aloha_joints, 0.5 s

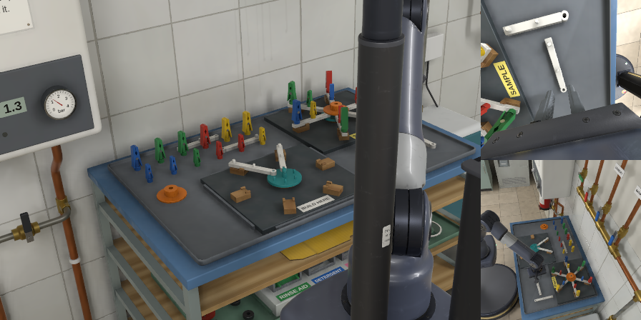R joints 41 44 71 0 66 -137, 452 -345 63, 0 1 -100, -100 -9 0, 28. Torso joints 491. Base. Camera -599 648 772, 77 -43 -47, -51 -86 -6
[0.723, 0.759, 1.231, 0.004, 1.157, -2.386, 0.25, 0.491, 0.000, 0.000, 0.000]

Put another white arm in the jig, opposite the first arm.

[0.731, 0.764, 1.227, -0.001, 1.152, -2.379, 0.25, 0.491, 0.000, 0.000, 0.000]
